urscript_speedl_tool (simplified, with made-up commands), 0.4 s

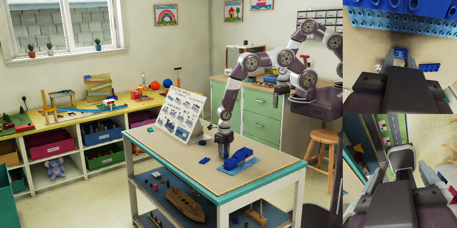R 658 566 1835, 0 100 0, 85 0 53, 94. L 237 701 1446, -1 100 0, -80 -1 -60, 30. Base. Camera 731, -2 31 95, 100 5 0

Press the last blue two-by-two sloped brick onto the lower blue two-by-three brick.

right: speedl(in_tool([0.000, 0.000, 0.000, 0.00, 0.00, 0.00]), a=5)
right: rq_move(0)
left: speedl(in_tool([0.061, -0.056, -0.132, 0.01, 0.02, 0.90]), a=5)
left: rq_move(255)
set_base([0.000, 0.000, 0.000])
